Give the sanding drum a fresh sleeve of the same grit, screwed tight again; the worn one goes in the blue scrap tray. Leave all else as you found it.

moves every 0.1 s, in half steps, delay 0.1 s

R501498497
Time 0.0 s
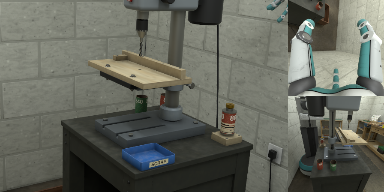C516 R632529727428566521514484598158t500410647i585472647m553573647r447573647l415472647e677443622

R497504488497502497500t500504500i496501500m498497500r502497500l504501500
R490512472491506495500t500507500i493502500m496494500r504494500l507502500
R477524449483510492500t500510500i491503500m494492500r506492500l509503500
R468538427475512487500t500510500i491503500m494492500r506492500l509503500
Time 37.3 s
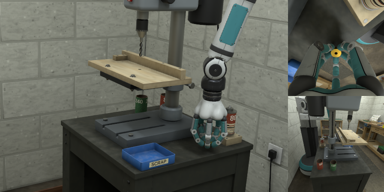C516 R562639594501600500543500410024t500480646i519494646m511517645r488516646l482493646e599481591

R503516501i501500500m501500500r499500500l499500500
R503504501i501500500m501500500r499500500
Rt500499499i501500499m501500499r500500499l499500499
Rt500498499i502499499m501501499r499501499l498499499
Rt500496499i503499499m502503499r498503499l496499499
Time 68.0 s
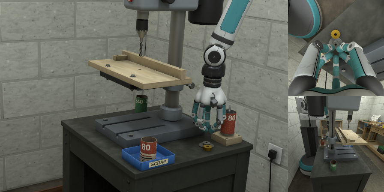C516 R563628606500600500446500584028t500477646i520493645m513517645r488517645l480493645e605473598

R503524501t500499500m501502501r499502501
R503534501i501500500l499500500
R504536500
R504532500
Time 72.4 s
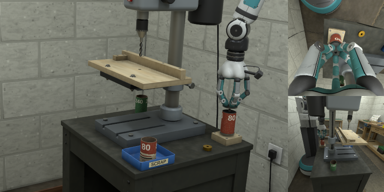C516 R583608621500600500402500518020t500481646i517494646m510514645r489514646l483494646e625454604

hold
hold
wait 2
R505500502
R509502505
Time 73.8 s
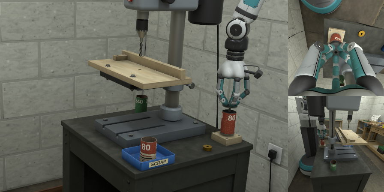C516 R582608621500600500402500518020t500481646i517494646m510514645r489514645l483494645e625454604

R507498495
R507498497
R508498499
R509498500
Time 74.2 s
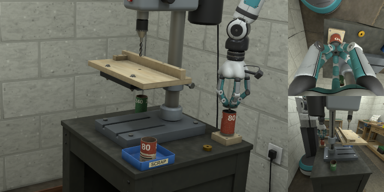C516 R583608621500600500402500518020t500482645i517495645m510514645r489515646l483494645e625454604

R508498503
R506498504i490504495m497493498r507490494
R503500503
R502502499m497493497
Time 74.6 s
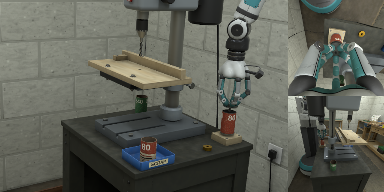C516 R583608621500600500402500518021t500482645i518495646m511515646r489515646l483494645e625454605

Rm496493496
R502498499
R502498499
hold
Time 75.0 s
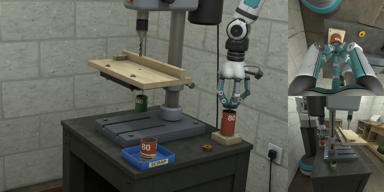C516 R583609621500600500402500518020t500482645i518495646m511514646r489515646l483494645e625454605

hold
R503502501
R503508501
R503510501
R503508501
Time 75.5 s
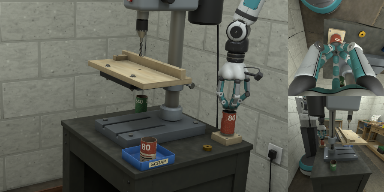C516 R583611621500600500402500518020t500482645i518495646m511514646r489515646l483494645e623456605

R503508501
R502510499
R502510499
hold
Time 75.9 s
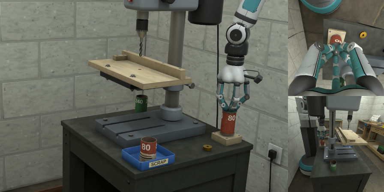C516 R583613621500600500402500518020t500482645i517495646m510514646r489515646l483494645e622457606

hold
R503498501
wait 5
Rt500503498i495502497m498497498r504495497l504501498
R503496501t500499500i499500500m500499500r500499500l501500500
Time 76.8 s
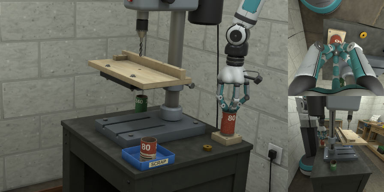C516 R583613621500600500402500518021t500481645i517495646m511514646r489515646l483494645e622457606

Ri501500500m500501500r500501500l499500500
Rm501501500r500501500
Rt500499500i501500500r500501500l499500500
Rm501501500r499501500
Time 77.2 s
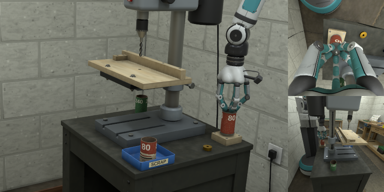C516 R583613621500600500402500518024t500480646i519494646m511516646r488517646l481494646e622457606

Rt500496500i504499500m502503500r497503500l496499500
R502496499m502503500
R502480499t500497500i504499500m503503500l496499500
R502464499500498500500t500498500i503499500m502503500r499502500l497499500
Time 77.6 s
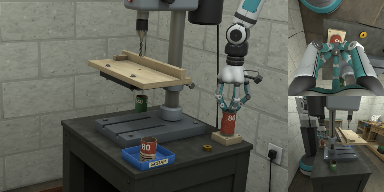C516 R583611621500600500402500518031t500476646i522493646m513518646r486519646l478493646e623456605

R499460492500490500500r499502500
R490466483500480500500t500499501m501501501l499499501
R482480475501472502500
R478494470501466502500
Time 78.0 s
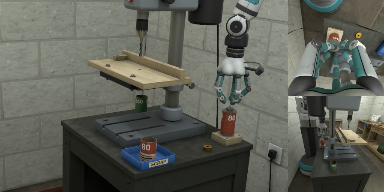C516 R580605618499600500400499505035t500475646i524493646m515520647r485521646l476492646e627452602

R477506467501464502500
R478512466498464501500
R479516468498462501500
R480520469500462500500
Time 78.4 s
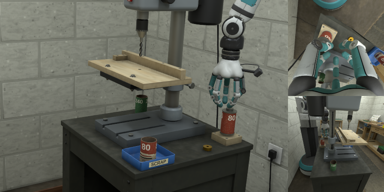C516 R575607611499600500402499478035t500475647i524492646m515520647r485521646l476492647e622455598

R481526471500462500500
R481528471500464500500
R483528471500464500500
R483528471498464501500
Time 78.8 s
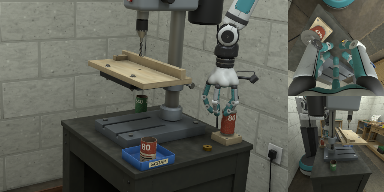C516 R570613604500600500412500452035t500475647i524492646m515520647r485521646l476492647e616460596

R484530474498462501500
R483532477500462500500
R483534477500464500500
R483532477501464502500
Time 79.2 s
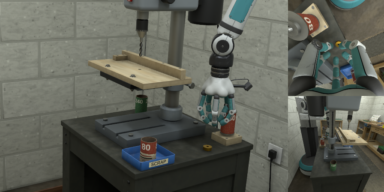C516 R566621599500600500429500430035t500475647i524492646m515520647r484521646l476492647e610466593

R486532478501464502500
R487532480500466500500
R488526483500472500500
R493516488501480502500
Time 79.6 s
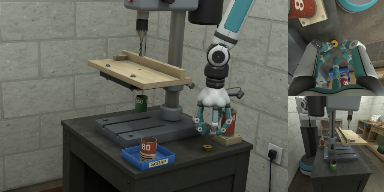C516 R563627595500600500448500415035t500475647i524492646m515520647r484521646l476492647e605472591

R498506495
hold
hold
R506512508499502498500
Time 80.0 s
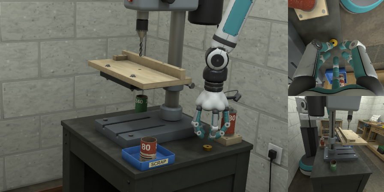C516 R562629594499600500451500413035t500475647i524492646m515520647r484521646l476492647e604473590

R507526516499504498500
R507540516500504500500
R504544509t500502500i499500500m498499500r501499500l502501500
R503540503500502500500t500505500i496501500m497496500r503497500l505502500
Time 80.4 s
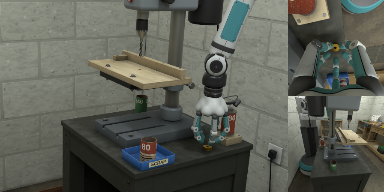C516 R563636596500600500450500414035t500475647i524492646m515520647r485521646l476492647e601479592

R503528501t500505500m497496500
R503514501t500505500i496501501m497496500r503496501l505502500
Ri496501500r502496500
Rt500503498i497501498m497496497r502497498l504501498
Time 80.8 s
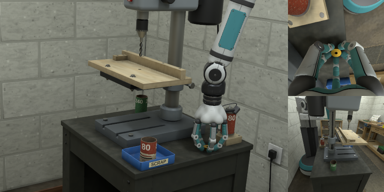C516 R563640597501600500449500414026t500480647i521493647m513517647r487518647l480494647e599482593

R503500501t500506496i492503495m494491494r505492494l509503494
Rt500509495i489503494m492489493r507490493l513504493
Rt500509495i489504494m491489493r508490493l513504493
R502494499t500510495i488504493m491488492r508490493
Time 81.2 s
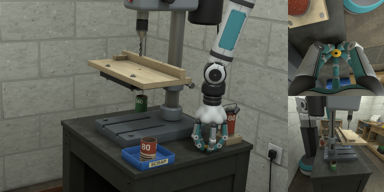C516 R563641597501600500449500414024t500481646i519493646m512516646r488517646l482494646e599483593

R502480499l513504492
R503464501500498500500i489505494l514504493
R508444508501490502500
R514430516501480502500
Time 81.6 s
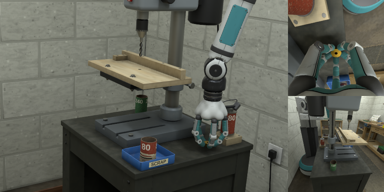C516 R563634597500600500452500412024t500481646i519493645m512516646r488517645l482494646e602477593

R517428523498472501500
R519432529500468500500
R525436531500466500500
R528438534500464500500
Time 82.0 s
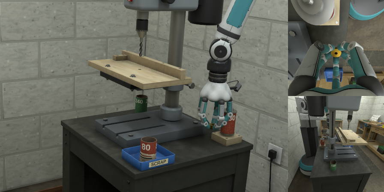C516 R567620603499600500473500404024t500481646i519493645m512516646r488517645l482494646e611465595

R534440537500464500500
R537440540500464500500
R540444546500464500500
R544450550500466500500m490489492l514503492
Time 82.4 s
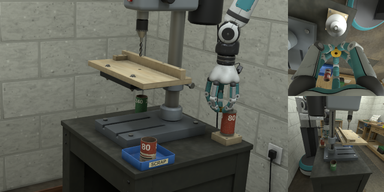C516 R574607611499600499499499400024t500481646i519493645m512516646r488517645l482494646e622455599

R544468550502470499500
R542486545501474497500
R527508532501482497500
R516520517501490497500
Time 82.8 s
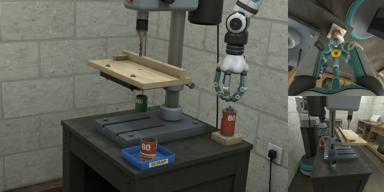C516 R582604621500600500518500402024t500481646i519494645m511516646r488517645l482494646e628452603

R507516506
hold
hold
hold
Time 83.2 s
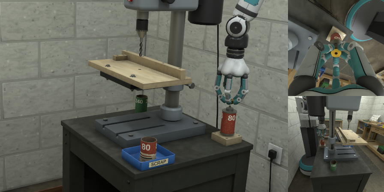C516 R583606621501600500520500402024t500481646i519494645m511516646r488517645l482494646e626453604

hold
R503502501499500503500
R504506500
R504508500i490505494m491488492r509490493
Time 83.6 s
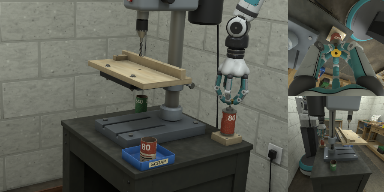C516 R583607621500600500519500402024t500481646i519494645m511516646r488517645l482494646e626453604

R503508501
R503508501
R503506501
R504504500
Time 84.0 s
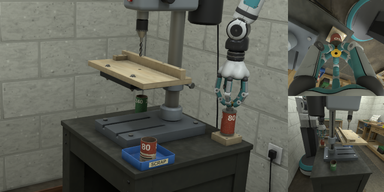C516 R583609621500600500520500402024t500481646i519494645m511516646r488517645l482494646e624455605

R504500500
hold
hold
R504500500500518500500t500509496i491505496m492489493r508491494l513503493
R504500500501536502500
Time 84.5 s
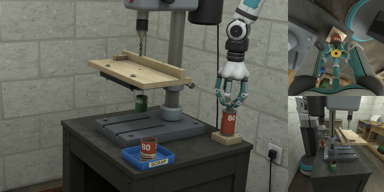C516 R583609621500600500515500401024t500481646i519494645m512516646r488517645l482494646e624455605

R504500500500556500500t500508496i493505496m492490494l512502494
R504500500500574500500
R504500500500592500500
R504500500500600500500
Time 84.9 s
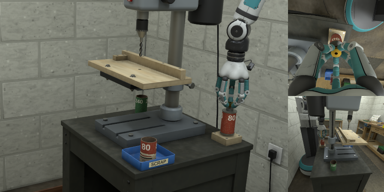C516 R583609621499600501464500407024t500481646i519494645m512516646r488517645l482494646e625455605

R504500500500604500500m493490494r507492495l512501494
R503500501500604500500i493504497
R503500501500604500500
R503500501500604500500m492490494l511501495
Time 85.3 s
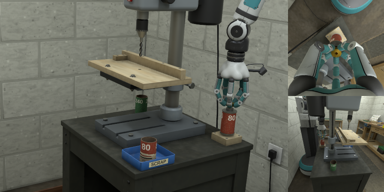C516 R583609621500600501409501458024t500481646i520494646m512516646r488518646l482494646e624455605

R503500501501606502500
R503500501501606502500
R503500501500604500500
R503500501500604500500
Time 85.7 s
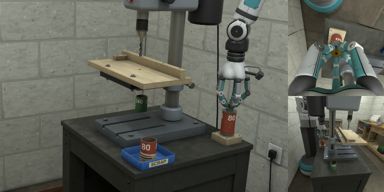C516 R583609621501600501406500533024t500481646i520494646m512516646r488518646l482494646e624455605

R503500501501604502500
R503500501501604502500
R503500501500604500500
R501500502500604500500
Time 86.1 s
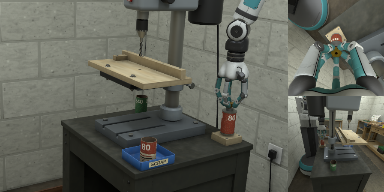C516 R583609621501600500455500589024t500481646i520494646m512516646r489517645l482494646e624455605

R503500503500606500500
R503500503500606500500
R503500503500604500500t500508496i493506496m491491494r506492495
R503500503500604500500
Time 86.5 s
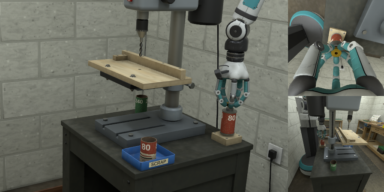C516 R583609621501600499530500596024t500481646i520493646m512516646r489517645l482494646e624455605

R503500503500604500500
R503500503500604500500
R503500503502606499500
R503500503502606499500t500506497i495504497m494493496r505494497l508502496
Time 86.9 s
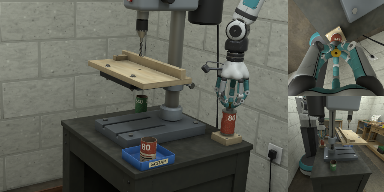C516 R583609621501600499588500548024t500480646i519494646m511516646r488517645l482493646e624455605

R503500501500604500500t500502499i498501499m498498499r502498499l503501499
R505500502500598500500t500499500i501500500m501500500r500501500l500500499
R505502502500562500500i501500500m501501500l500499500
Rt500499500i501500500l500500499
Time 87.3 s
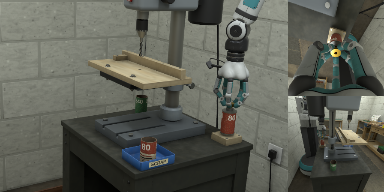C516 R583609621500600499599500486026t500478646i520492646m513516646r487518646l480493646e624455605

R503500501500504500500i501500500m501502500r500501500l500499500
Rt500498500i503500500m502503500r498503500l498499500
Rt500494500i506499500m504505500r496505500l494498500
Rt500493500m503505501l493498500
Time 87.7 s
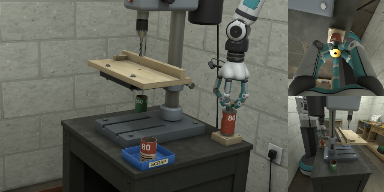C516 R583610621500600499599499484032t500476646i523492646m514519646r486520646l477492646e624455605

Rt500495500i504499501r498503501l495499500
Rt500499500m501502500r499501501
R502498499501492502500
R502498499501482502500
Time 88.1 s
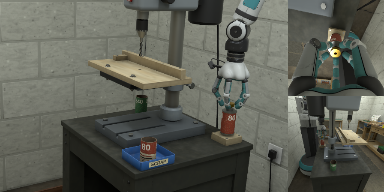C516 R583610621500600499599500486040t500472646i527491647m516522646r483523647l473491646e624455605

R503498501500456500500
R503498501500422500500
R503498501500400500500
R503498501500392500500
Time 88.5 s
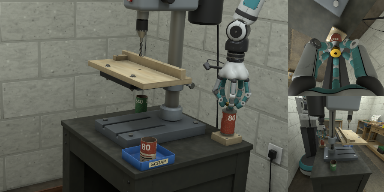C516 R583610621500600499593500536040t500472646i527491647m517523646r483523647l473491646e624455605

R502498499500390500500
R502498499500390500500
R503498501500390500500
R503498501500390500500
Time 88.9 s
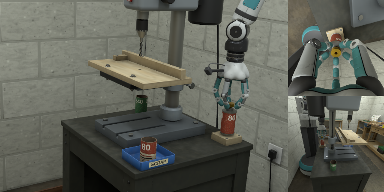C516 R583610621501600500539500592040t500472646i527491647m517523646r483523647l473491646e624455605

R503498501498390501500
R502498499498390501500
R502498499500390500500
R503498501500390500500
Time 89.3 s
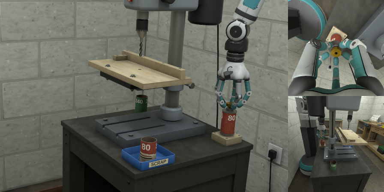C516 R583610621501600500460500591040t500472646i527491647m517523646r483523647l473491646e624455605

R503498501500390500500
R503498501500392500500
R502498499500394500500
R502498499500396500500
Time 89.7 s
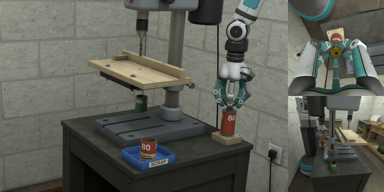C516 R583609621501600501406500535040t500472646i527491647m517523646r483523647l473491646e624455605

R503498501500396500500
R504498500500394500500
R504500500500394500500
R502500499500394500500
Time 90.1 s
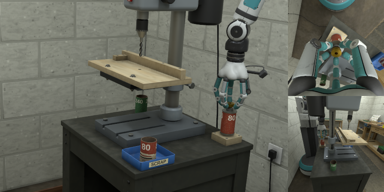C516 R583610621500600501409500459040t500472646i527491647m517523646r483523647l473491646e624455605

R503498501500396500500
R503498501500396500500
R504498500500394500500
R502498499500394500500
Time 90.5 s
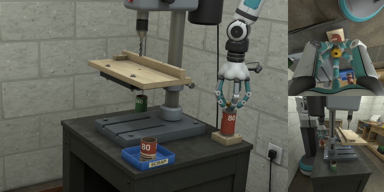C516 R583610621500600500463500407040t500472646i527491647m517523646r483523647l473491646e624455605

R502498499500396500500t500501500i498500500r501499500l501500500
R503498501500396500500t500505500i495502500m497497500r503496500l504501500
R503498501498394501500m495494500l507502500
R503498501498394501500t500505500i495502500m497496500r503496500l504501500
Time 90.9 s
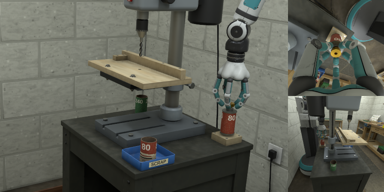C516 R583609621500600500539500408033t500476646i524492647m515520647r485520647l475492647e624455605

R503498501500396500500t500505500i494502500m497496500r503496500l505501500
R503498501501426502500t500505500m498497500r503496500l505501500
Rt500501500i498500499m500499500r501498499l501500500
R504498500500524500500t500503497i495501496m497495497r504495496l504502497
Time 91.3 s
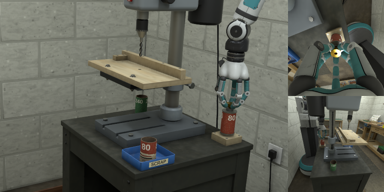C516 R583609621499600499580500440027t500479647i520494647m512518647r487518647l480493647e624455605

R504500498500574500500t500506496i491503495m495492495r507491494l508503495
R502498499500600500500i493503496m495494496r505492495l508502496
R503496501500606500500r504493496l507501497
R503496501500606500500t500507497i492504496m495494496r504491495l508502496
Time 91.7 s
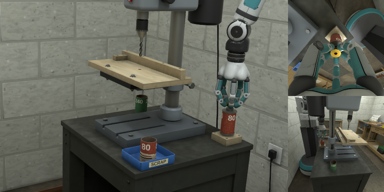C516 R583610621499600500528500404025t500480646i518493646m512516646r488517646l480494646e624455605

R503496501500604500500i491505495m494493495r505490494l510502495
R503496501500602500500
R503496501500602500500
R503496501500604500500r505489495
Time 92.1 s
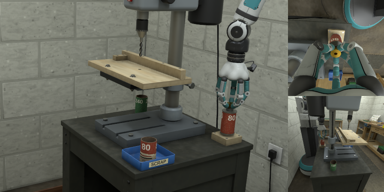C516 R583610621500600500454500411024t500480646i518494646m511516645r488517646l481494645e624455605

R501496502500604500500
R501496502500602500500
R503496501501604502500
R503496501501606502500
